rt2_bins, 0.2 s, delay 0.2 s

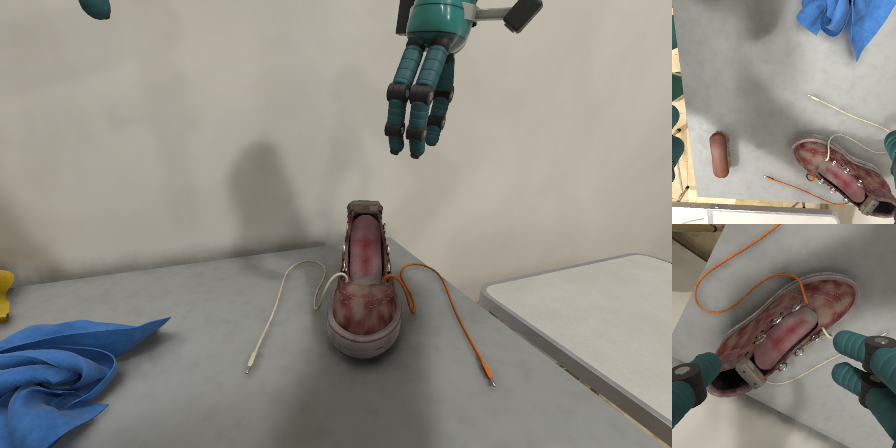R 536 -167 1051, 10 6 -99, -74 67 -3, 72, tips 0 -50 146, 12 39 147, -12 39 147. L 398 100 1154, -1 1 -100, 99 17 -1, 126, tips 0 75 145, 12 -74 147, -12 -74 147. Base. Head -9 20. Camera 200 -15 1074, 93 -15 -34, -16 -99 0

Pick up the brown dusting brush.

0 156 139 111 125 119 166 162 128 134 128 128 128 128 128 128 128 128 128 128 128 128 128 0 128 128 128 128 128 128 128 128 128 128 128 128 128 128
